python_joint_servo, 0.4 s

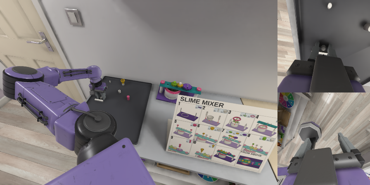R joints 170 -19 -34 129 44 -65 -31, 347 -376 240, 0 0 -100, 0 -100 0, 94. L joints 69 124 78 96 -61 -70 32, 169 681 18, 0 0 -100, 71 -71 0, 31. Torso joints 691. Base. Head 58 46. Camera 93 69 648, 37 59 -72, 85 -53 0
right.servo_j([2.959, -0.332, -0.594, 2.260, 0.770, -1.132, -0.538])
right.gripper.move(0.094)
left.servo_j([1.196, 2.171, 1.363, 1.683, -1.059, -1.221, 0.566])
left.gripper.move(0.031)
torso.move(0.691)
base.move(0.000, 0.000, 0.000)
head.move(1.013, 0.808)

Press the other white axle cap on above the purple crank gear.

left.servo_j([1.194, 2.169, 1.362, 1.680, -1.058, -1.219, 0.573])
left.gripper.move(0.000)
head.move(1.011, 0.808)
